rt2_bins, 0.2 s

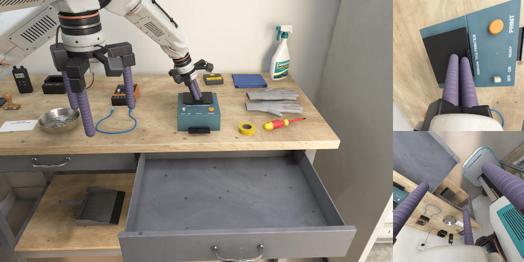R 426 80 1229, 0 0 -100, 0 -100 0, 116. L 637 617 991, 32 13 -94, 2 -99 -13, 8. Camera 599 -431 1516, 3 84 -55, 100 -3 0

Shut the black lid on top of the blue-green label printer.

0 133 136 122 133 127 125 9 127 130 133 128 128 128 254
